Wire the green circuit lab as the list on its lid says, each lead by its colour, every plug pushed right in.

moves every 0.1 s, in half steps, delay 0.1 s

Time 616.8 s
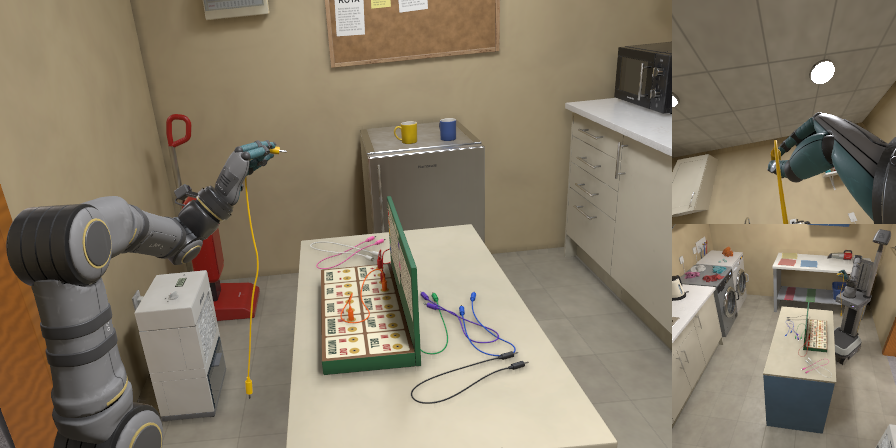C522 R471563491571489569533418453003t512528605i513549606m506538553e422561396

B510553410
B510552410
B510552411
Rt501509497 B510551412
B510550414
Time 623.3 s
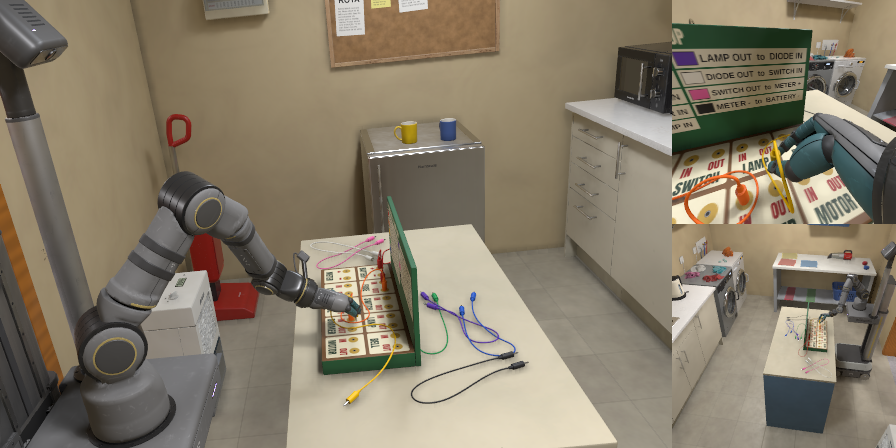C522 R498669532544571555578500438003t512528605i514548606m506538553e436578474

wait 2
R492510509502500502500
R483520517505500507500
R483528517
R488528510
R495522503
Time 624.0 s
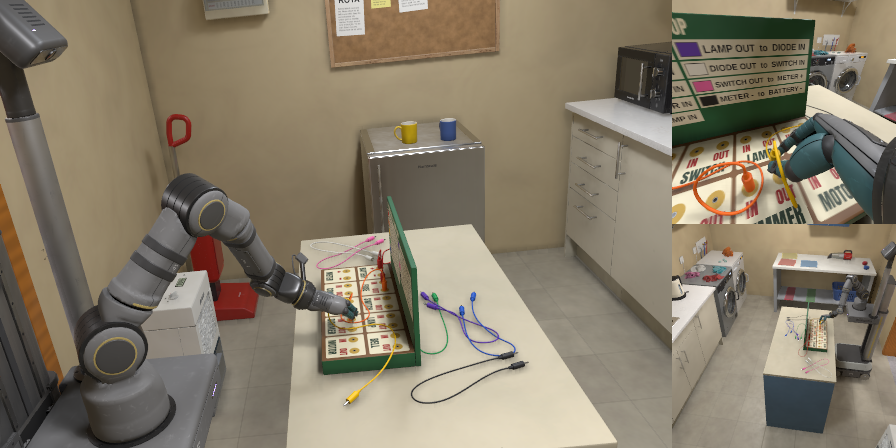C522 R496672534542571556578503438003t512528605i514548606m506538553e437579475

R500514500
R500508498
hold
R501500492
R504500489
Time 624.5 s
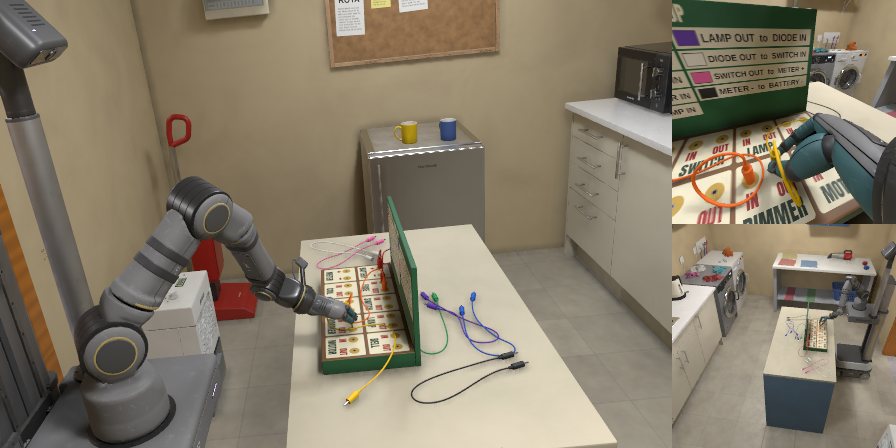C522 R495675534542571556578503438003t512528605i514548606m506538553e439581477

R505498485
R507500483
R505498483
R505500483
R505498483
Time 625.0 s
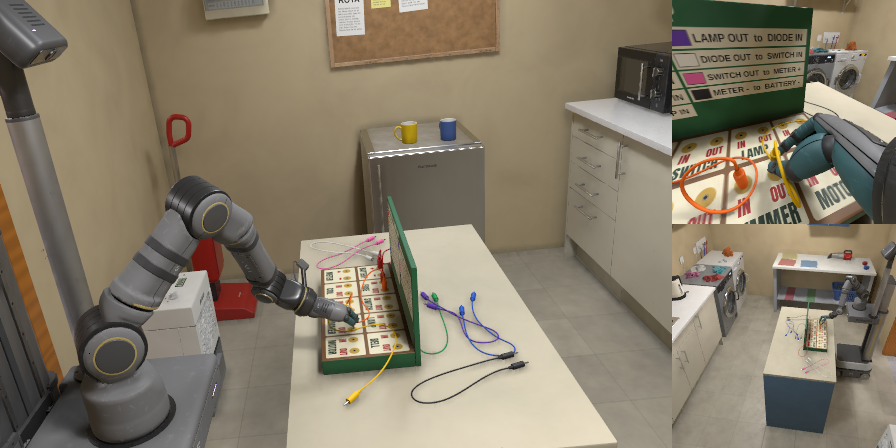C522 R496675532541571556578503438003t512528605i514548606m506538553e439580476

R505500481
R507498481
R505500483
R504498487
hold
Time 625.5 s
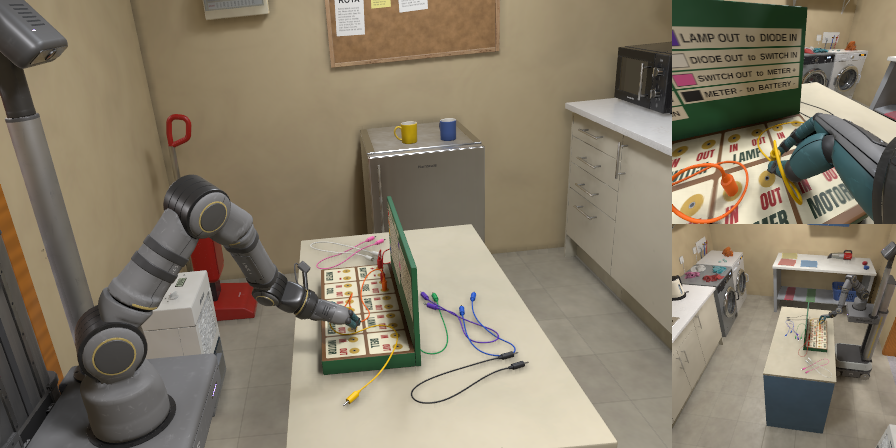C522 R497675529541571556578503438003t512528605i514548606m506538553e438580474

R503492496
R502484500
R501476506
R502472513
R504474515
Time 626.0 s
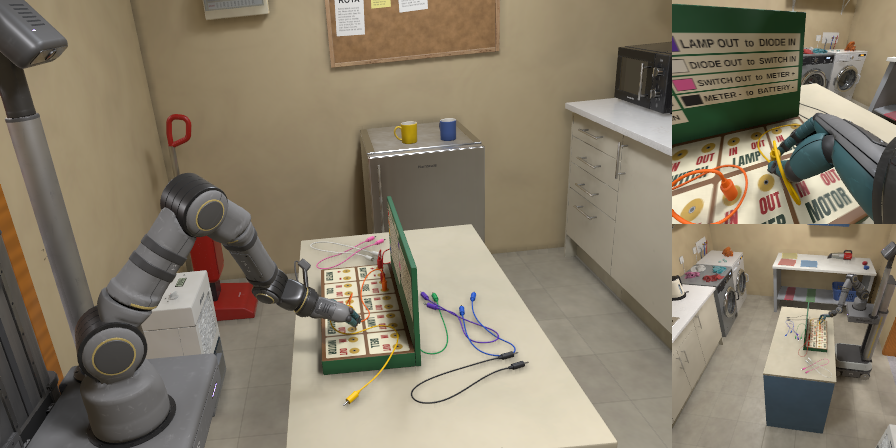C522 R497673529541571556578503438003t512528605i514548606m506538553e438578473

R504476515
hold
hold
R502496500
hold
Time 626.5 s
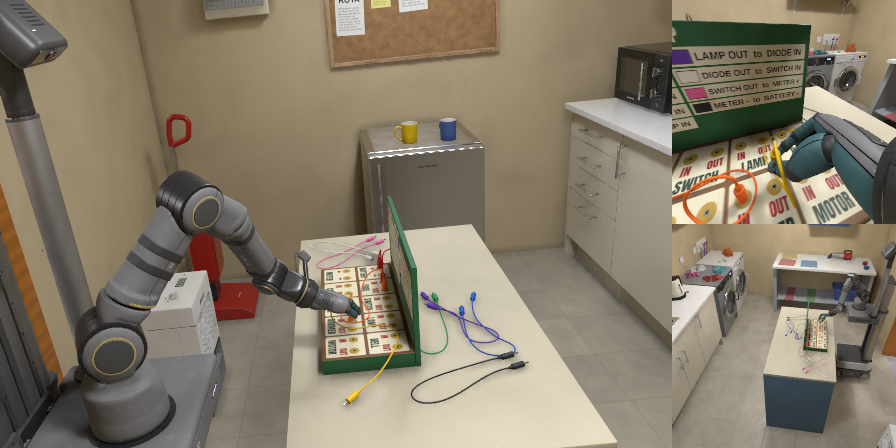C522 R498669531541571556578503438003t512528605i514548606m506538553e436577473

hold
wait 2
R495508503497500495500
R491516507495500493500
R486522510495500491500
R488522508495500491500
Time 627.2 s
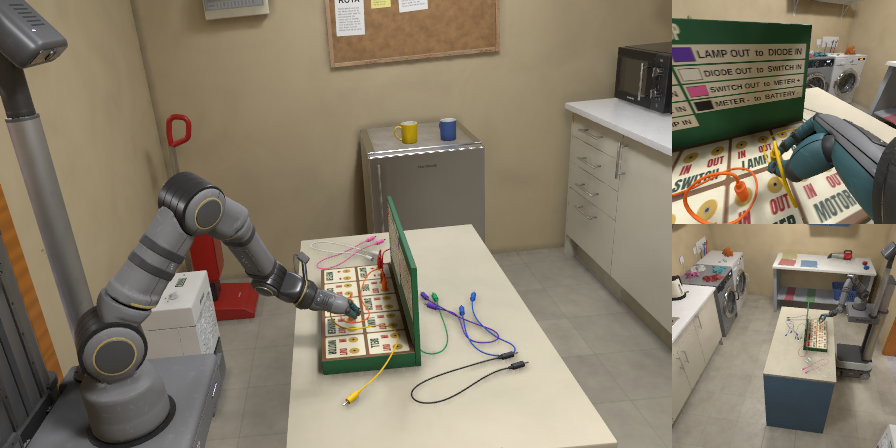C522 R497671532543571555578501438003t512528605i514548606m506538553e437578474

R493518505
R498514502
R498512500
R500510498
R501510496
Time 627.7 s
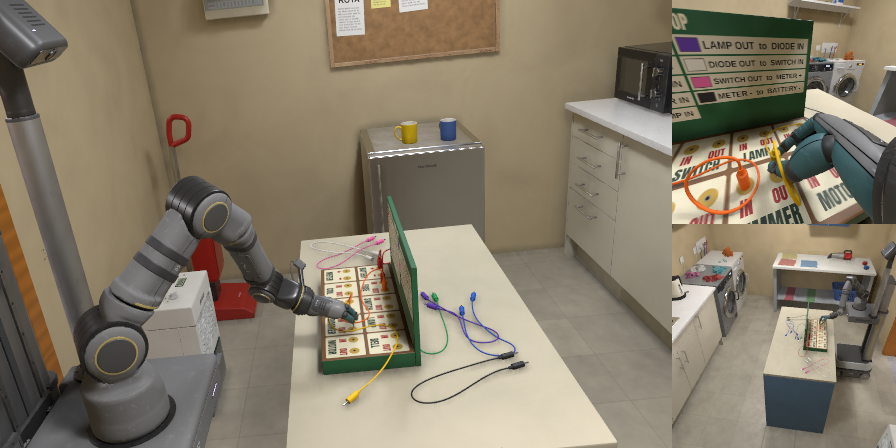C522 R496674533545571554578497438003t512528605i514548606m506538553e438581477

R501508496
R500506498
R500504498
Rt501510497i501490497
Rt501512496i501489496
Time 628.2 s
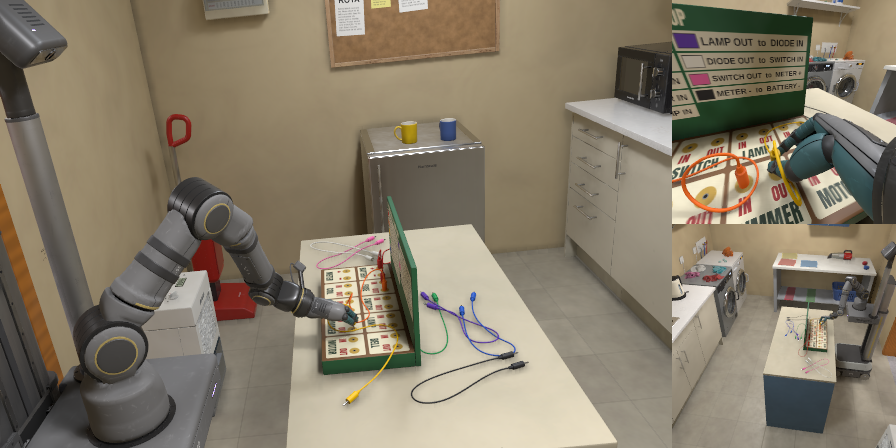C522 R496675533546571554578497438003t513527605i514548606m506538553e439582478

Rt501514495i501487495
Rt501515495i502485494
R500502498t502517494i503483493
R500496498t501518494i503482493m500500499
R500488498
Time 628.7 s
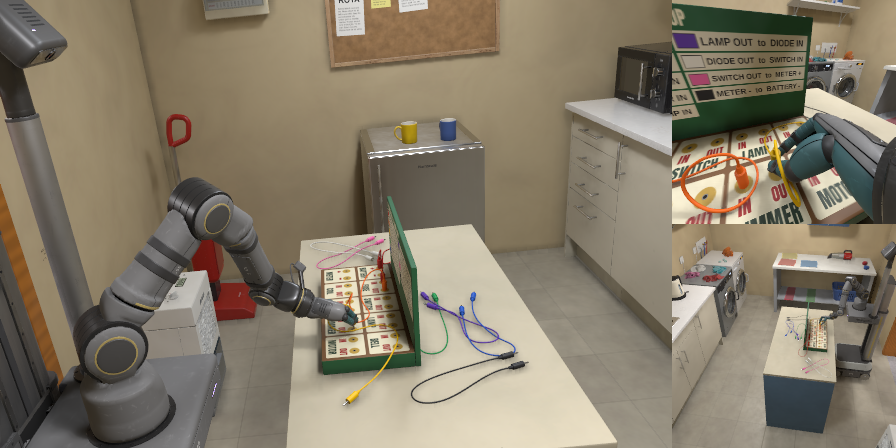C522 R496675533546571554578497438002t513528605i513548606m506538553e439582478

R502478498
R503472496502500502500t503513496i498487495
R510470491503500505500t504508498i495492497
R514472488505500507500m500500501
R514478488505500505500i499490496
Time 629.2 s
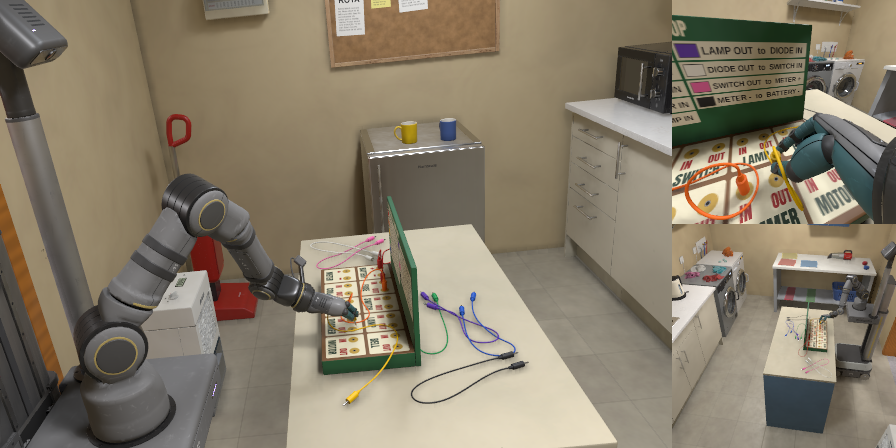C522 R497671532544571555578499438002t509529604i515548606m506538552e437580476

hold
hold
hold
hold
hold
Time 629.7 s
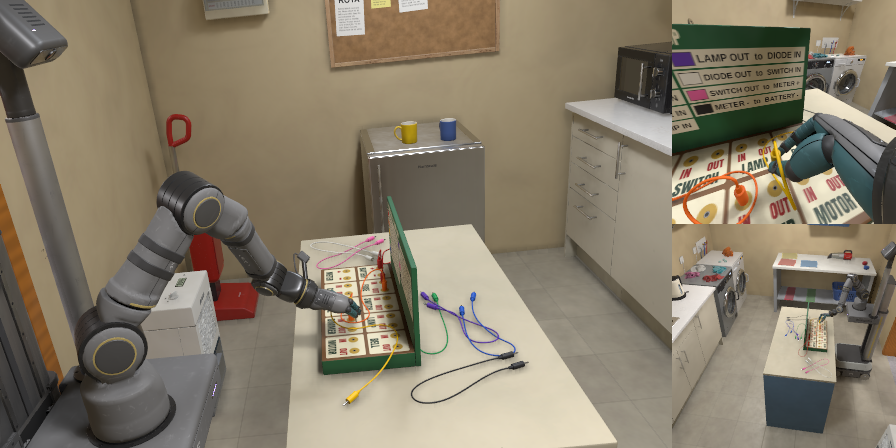C522 R498669531543571556578501438003t511528605i513548606m506538553e436578474

hold
R495506503500500502500
R491516507501500506500
R488522510
R490522509501500506500
R495518505
R498516502
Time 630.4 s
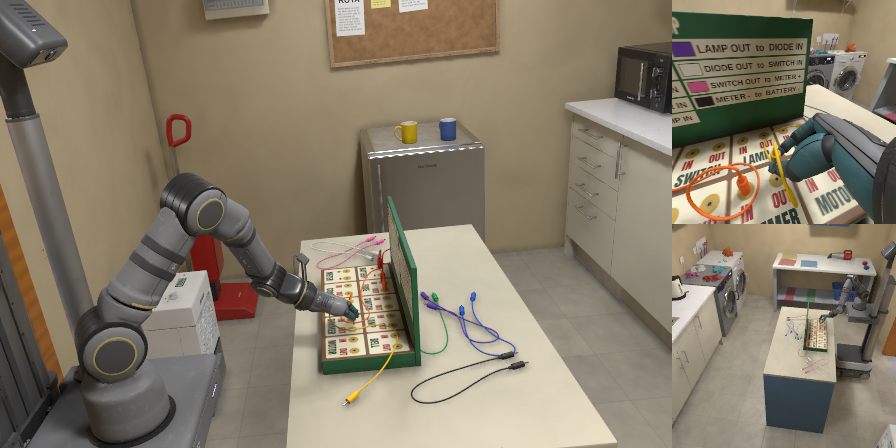C522 R497672533542572556578503438003t511528605i513548606m506538553e437579475

R498512498
R500510498
R500510498
R500510498
hold
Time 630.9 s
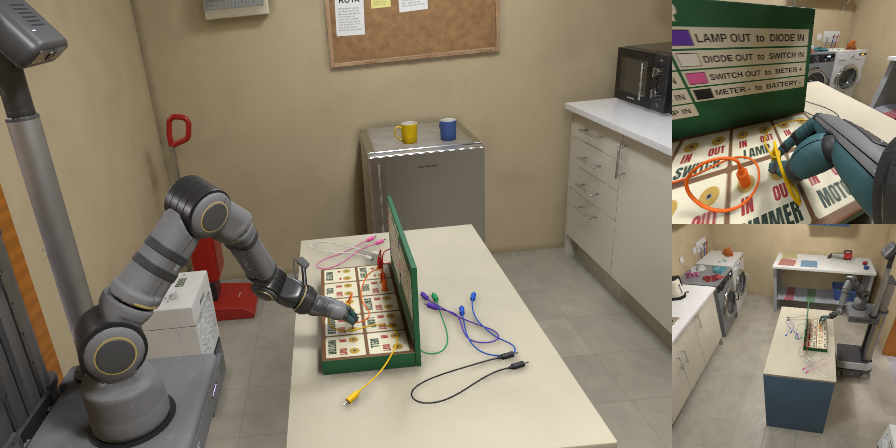C522 R496675533541572556578504438003t511528605i513548606m506538553e438580476

Rt502511497i502489497
Rt502510497i502490497
Rt501510497
hold
hold
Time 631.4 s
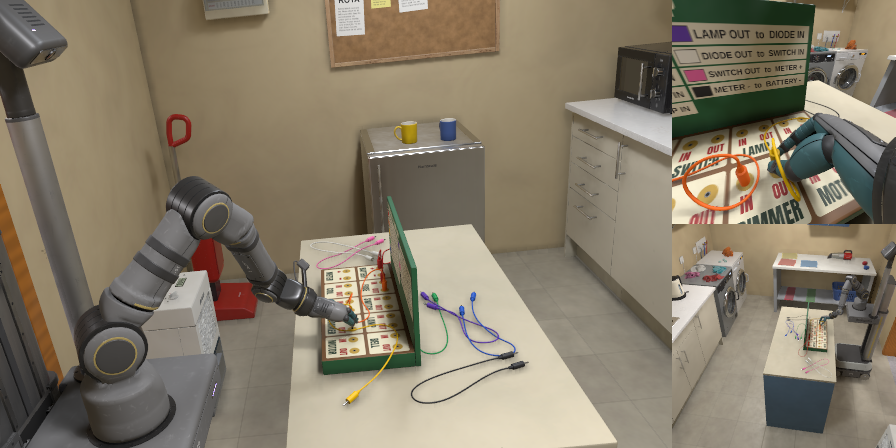C522 R496676533541572556578504438003t513528605i514548606m506538553e439581476

R502502498
R502504498
hold
Rt501511497i501489496
Rt501513496i501487495
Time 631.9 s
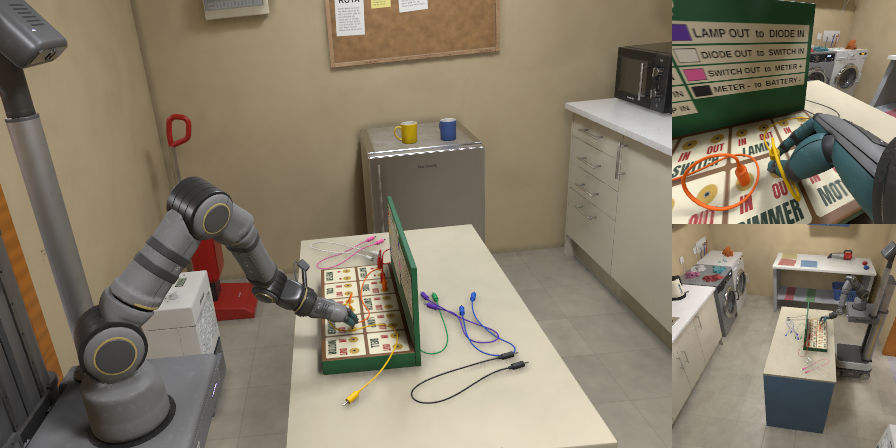C522 R496676533541572556578504438003t513528605i514548606m506538553e439581476

Rt501515496i502486495
Rt501516495i503484494
Rt501518494i503483493m500500499
Rt502519493i503481492
hold
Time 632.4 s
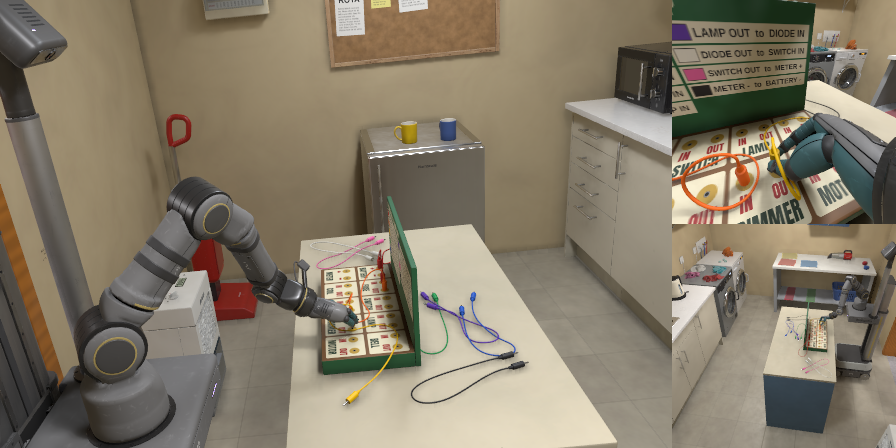C522 R496676533541572556578504438002t513528605i514548606m506538553e439581476

R500500498
R500494498
R500486498
R502478498t501517494i503483493
R503472496502500498500t501512497i502488496
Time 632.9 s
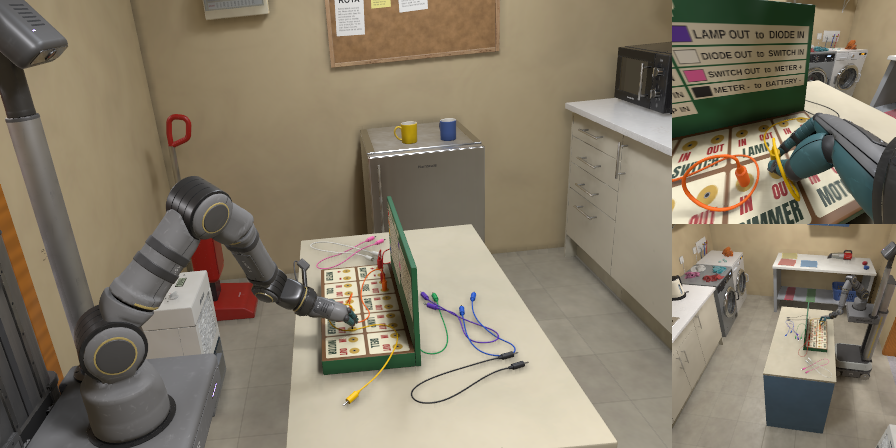C522 R496675533541572556578504438002t513528605i513548606m506538552e439581476

R506470491505500497500t501510497i502490497
R510470488509500495500m500500501
R510478488
R508486491505500497500
hold
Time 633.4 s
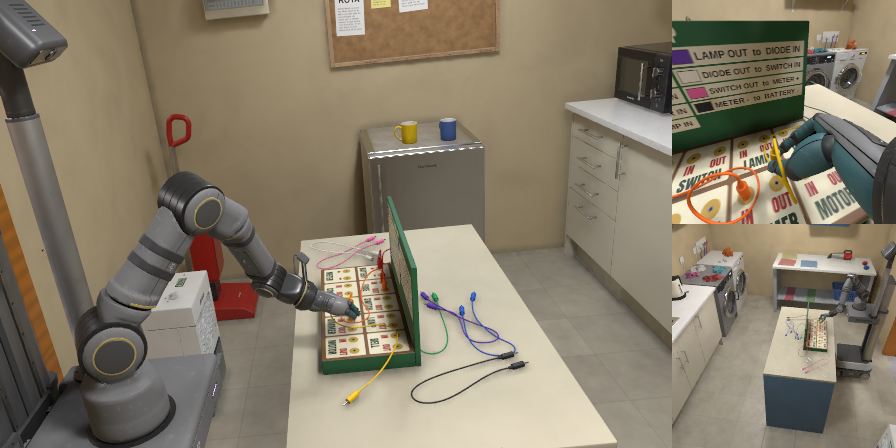C522 R497670532542569559578505438003t512528605i514549606m506538553e436578474

hold
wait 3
R496506501494500501500
R491514505487500504500
R489518506485500506500
R489520506487500506500
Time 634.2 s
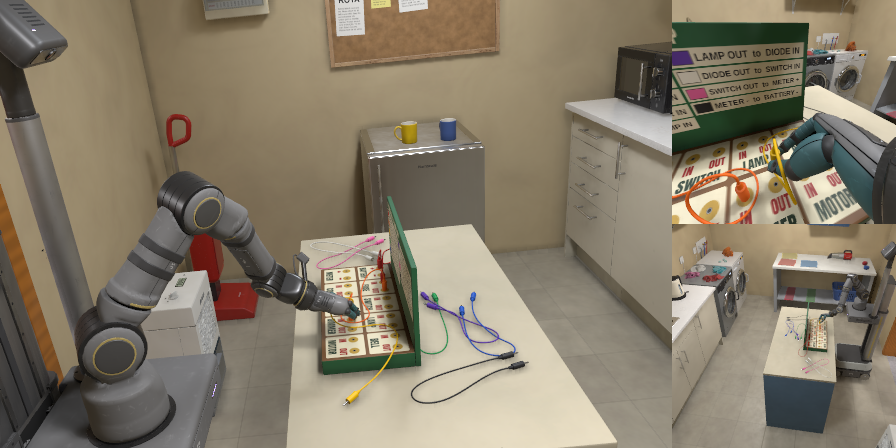C522 R497670532542570557578503438003t512528605i514549607m506538553e436578474

R493516505491500503500
R496514501
R498512498
R500510498
R500510498
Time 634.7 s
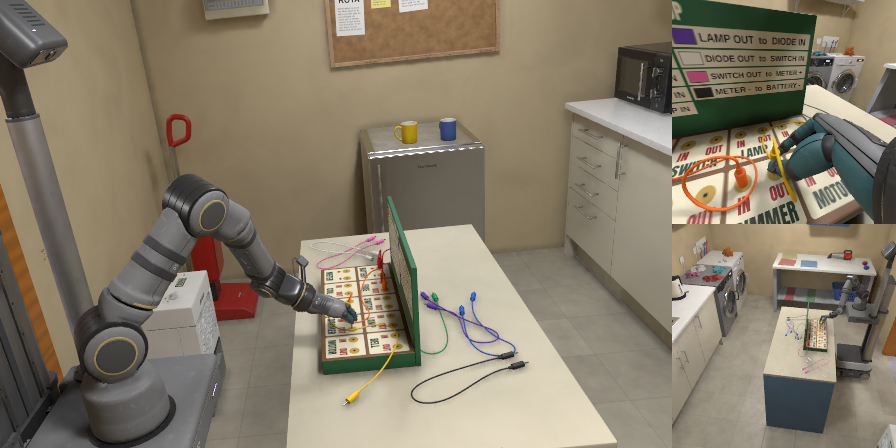C522 R496674532541575552578501438003t512528605i514549607m506538553e437580476

R500508498
R500506498
Rt501511497i502488496
Rt501513496i502486495
Rt501514495i502484494
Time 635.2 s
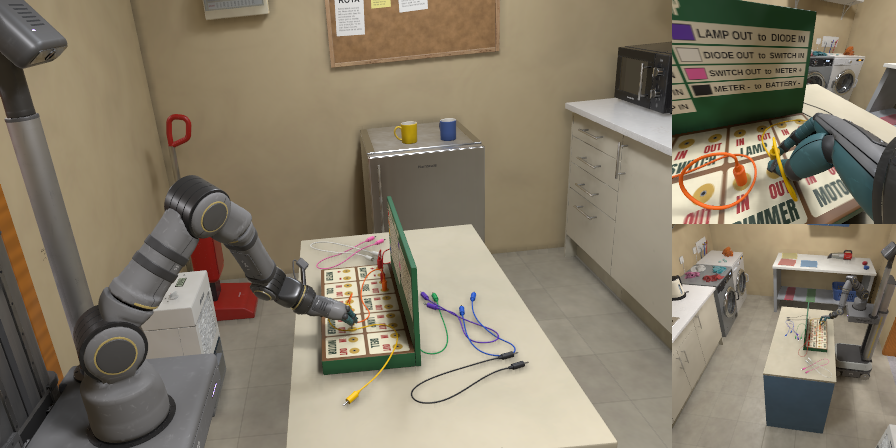C522 R496675532541574553578501438002t513528605i514549607m506538553e438581477

Rt501516494i502483493m500500499
Rt501518494i502482493
Rt501519493i500480491
R502492498t503516495i495485494
R500484498t505508498i491492497
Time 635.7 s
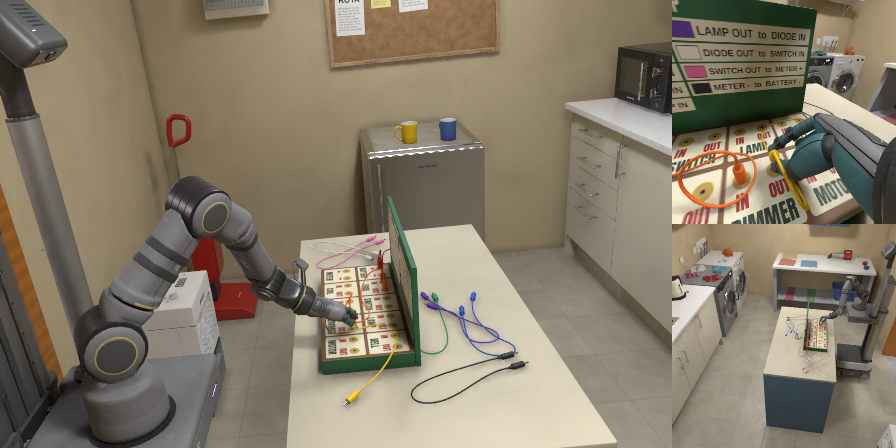C522 R496676532541575552578501438000t508532604i524545606m506538552e438581477

R502476498t508505499i495492497
R503474496t508506499i497490496m500500501
R508472491504500499500t507508498i500488496
R512472488507500497500
R512480488507500497500
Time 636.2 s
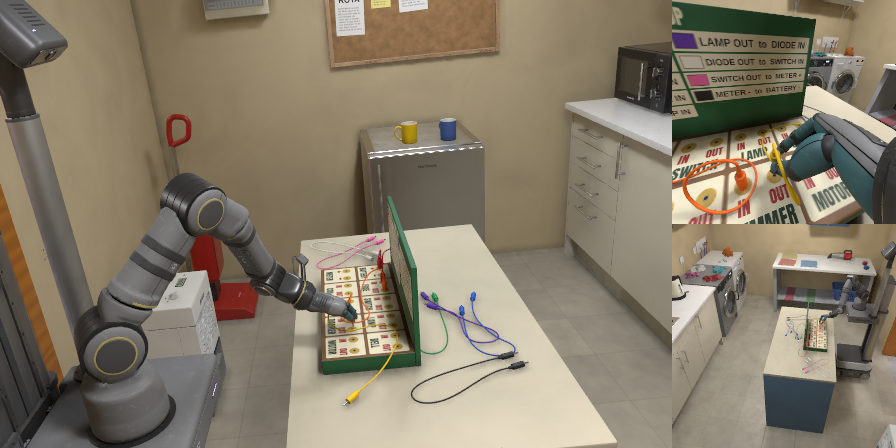C522 R496672532541574553578501438002t509529605i515548607m506538553e437579475

hold
hold
hold
R500498498
hold
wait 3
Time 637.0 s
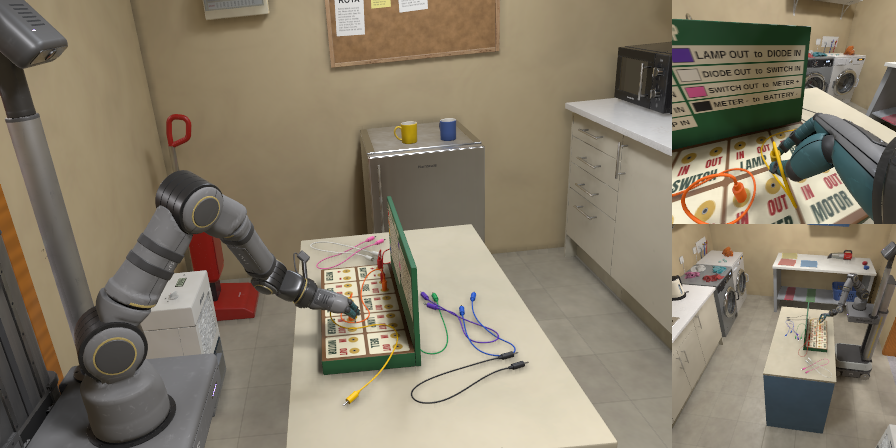C522 R497669531542572555578502438002t510529605i515548607m506538553e436577474

hold
R500498500
hold
hold
R500498498
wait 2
R498506502502500500500
R495514507504500503500
R494522509
R494522509
R497518506502500502500
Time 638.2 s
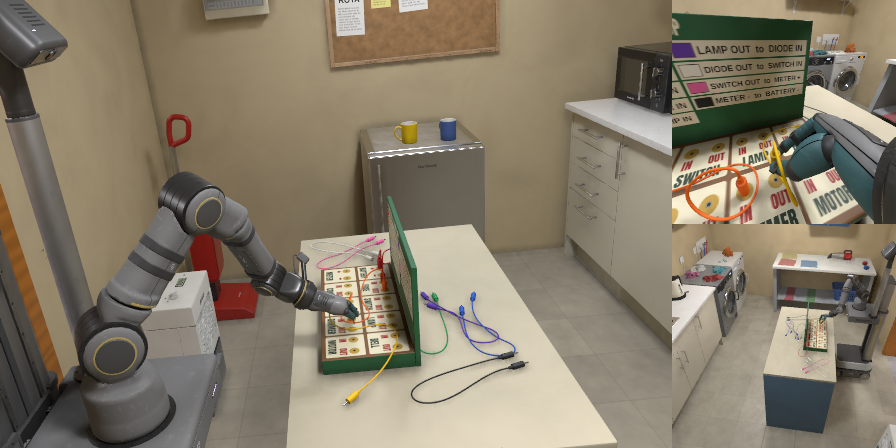C522 R497671532541572556578503438002t510529605i515548607m506538553e436578474

R498516502
R500512498
R500510498
R500510498
R500510498
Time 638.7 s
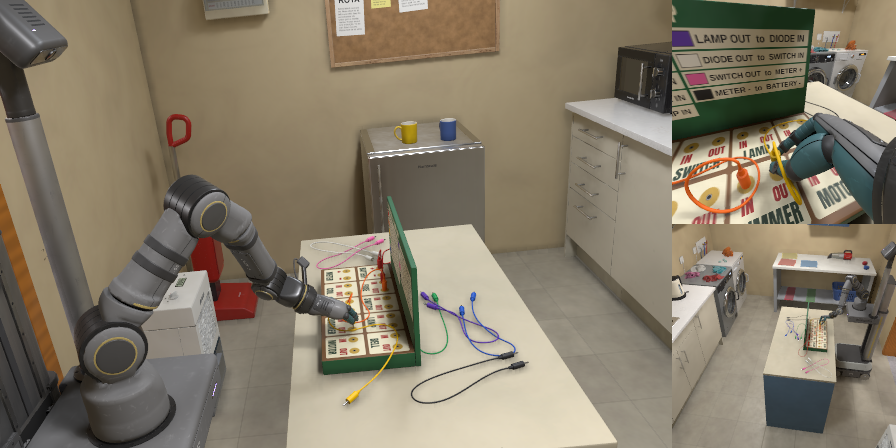C522 R496674533541572556578504438002t510529605i514548607m506538553e438580476

hold
Rt503512497i501487496
Rt503514496i501486495
Rt503515495i502484494
Rt503517494i502483493m500500499
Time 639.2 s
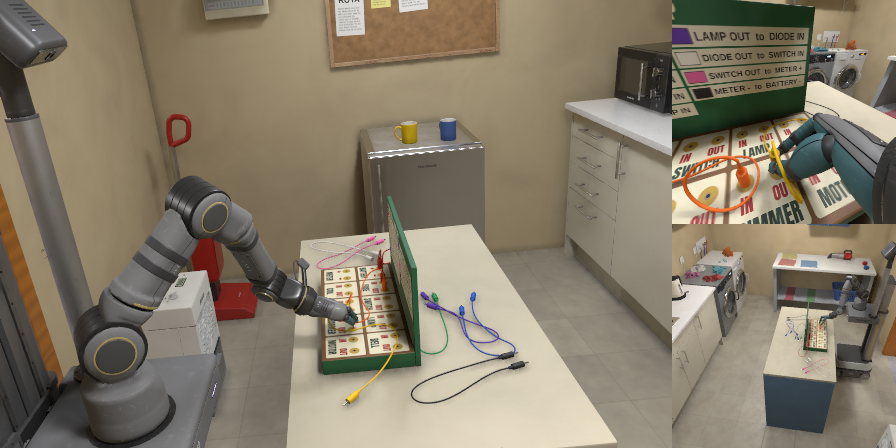C522 R496675533541572556578504438002t511528605i514548607m506538553e438581476

Rt503519493i502481492
Rt503521493i501480492
hold
R500500498
R500494498i502480491
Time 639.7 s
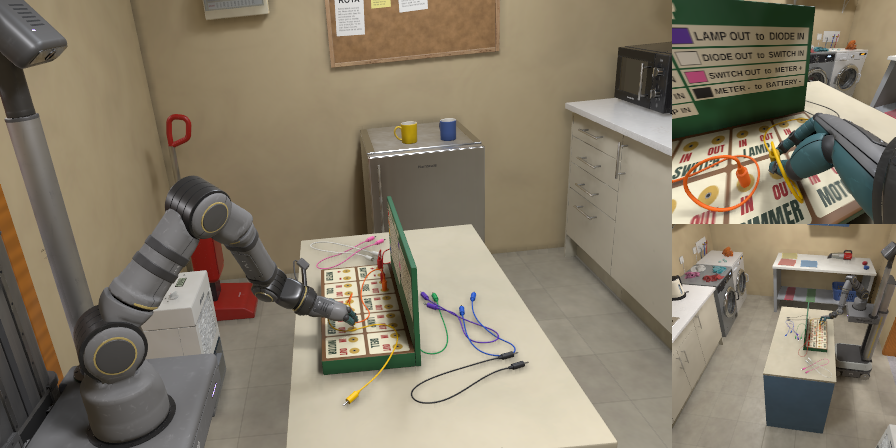C522 R496675533541572556578504438002t511529605i515547607m506538552e438581476

R500486498
R503480496
R505474495502500500500t505517495i503484494
R510472490506500501500t504512497i502489497
R515472484508500501500
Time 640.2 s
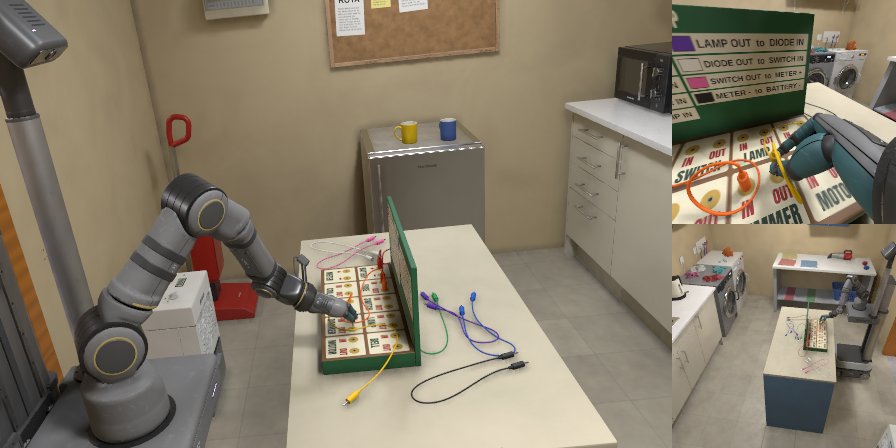C522 R496672533541572556578504438002t509528605i514547606m506538552e437579475

R513480486i501488496m500500501
Rt503513497i501487496
hold
hold
hold
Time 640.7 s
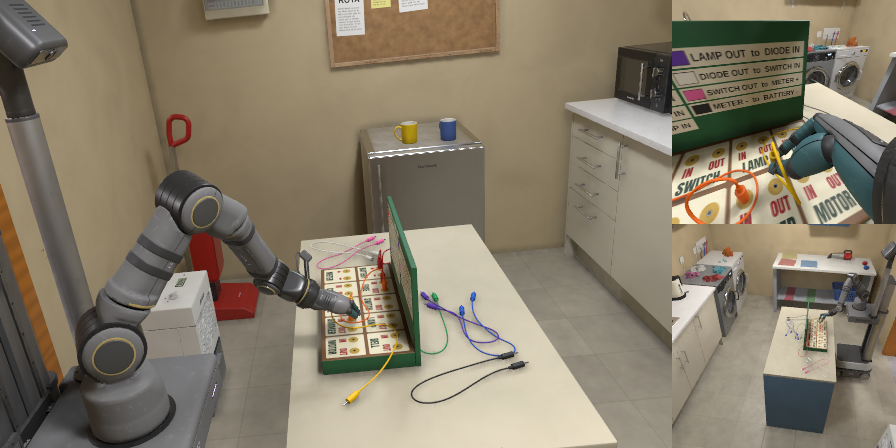C522 R498669531540570559578507438003t510528606i513547606m506538553e436577473

hold
hold
R496506501499500508500
R491514505496500511500
R489518506495500515500
R489520506496498511500
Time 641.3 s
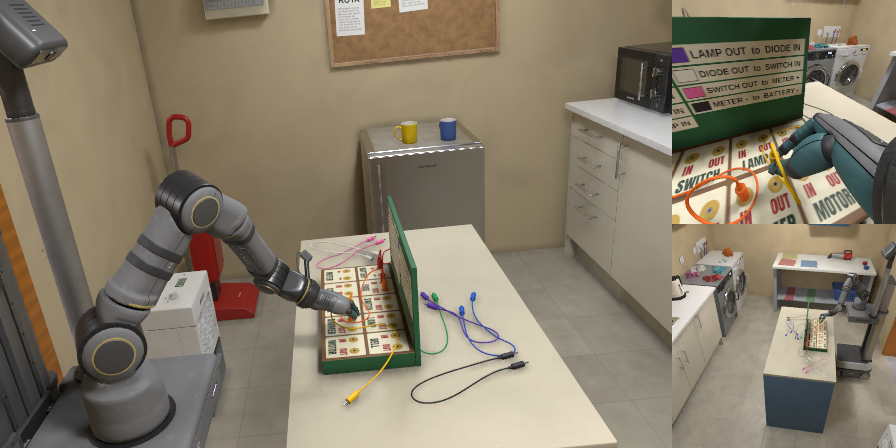C522 R498670531539571558578508438003t510527606i513547606m506538553e436577473

R491516503
R496514501
R498512498500500502500
R500510498
R500510498
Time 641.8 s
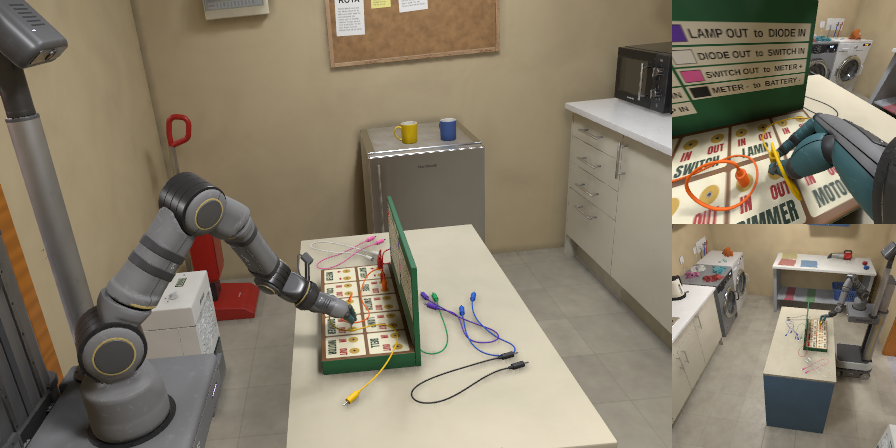C522 R496674532534575557578511438003t510527606i513547606m506538553e437578473

R500508498
R500506498
hold
R500504498t503516495i503486495
Rt503518494i503484494
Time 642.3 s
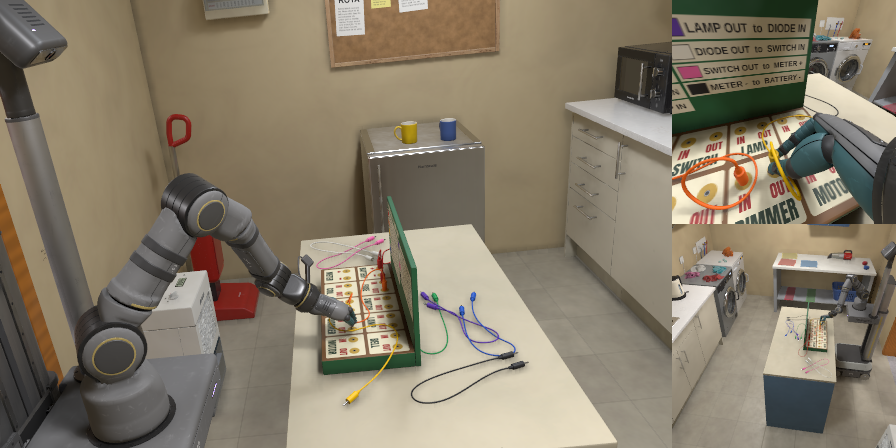C522 R496675532534575557578511438003t511527606i513547606m506538553e438579474

Rt503520494i503483494
Rt503521493i502481492m500500499
Rt503523492i502478491
R502496498
R500488498
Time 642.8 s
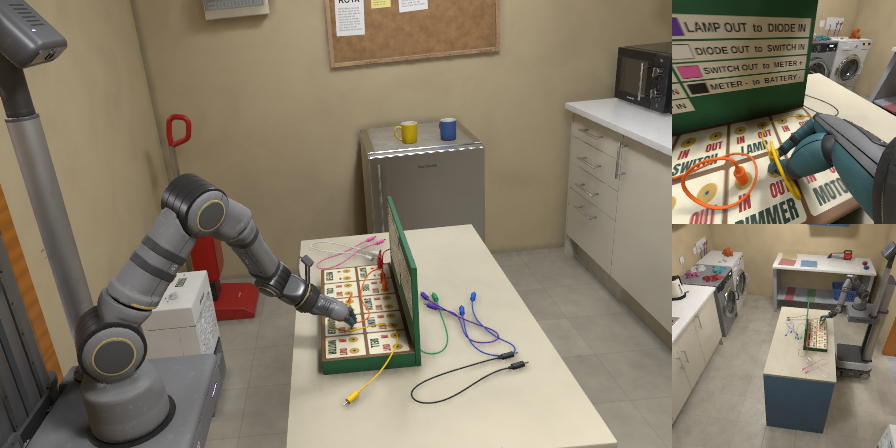C522 R496675532534575557578511438002t511528606i513547606m506538553e438579474

R500480498
R503472496502500500500t504521493i504481493
R510470491504500501500t504516495i503486495
R515472486508500499500t504514496i502488496
R514478488m500500501
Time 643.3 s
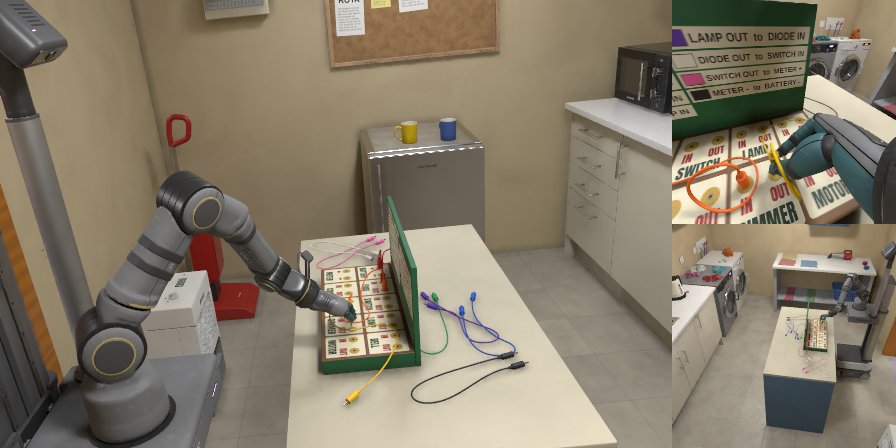C522 R496672532534575557578512438002t509528606i513546606m506538552e436577472

Ri500490497
Rt505517496
hold
hold
hold
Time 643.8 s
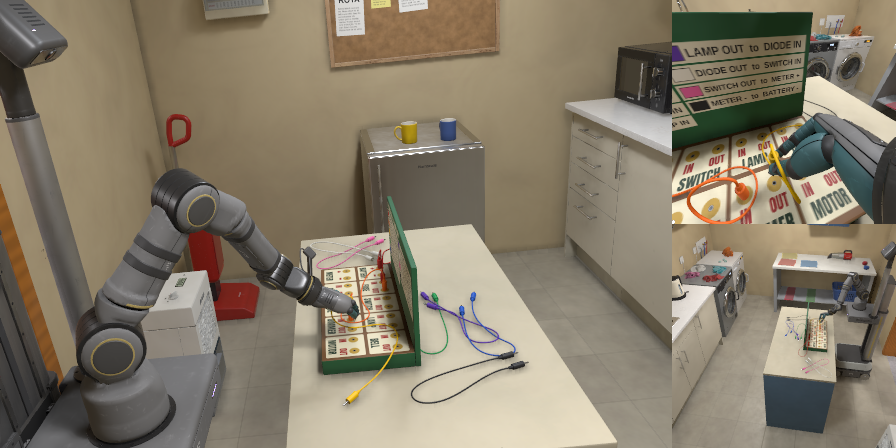C522 R498669531534573560578513439003t510527606i513547606m506538553e435575471

R500500498
Rt504514496i502487496
hold
hold
R496508501504502501500
R491516507508502499500
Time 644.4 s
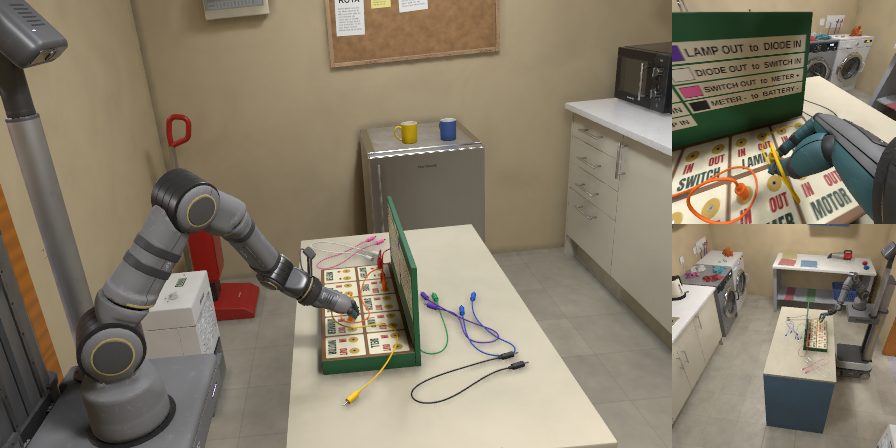C522 R498669531534573560578513439003t510527606i513547606m506538553e435576471

R488524508508502499500
R489526506508502499500
R493522503
R496516499
R498512498
